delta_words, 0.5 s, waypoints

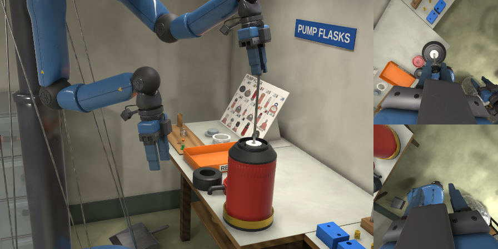R -66 471 1048, 16 99 -6, -34 0 -94, 60. L 215 246 1200, 20 97 -16, -66 1 -75, 22. Base. Camera 735, 1 33 94, 100 -2 0

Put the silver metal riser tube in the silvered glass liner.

R right 0 L down 11 tipnear 1 close 22 B501500500
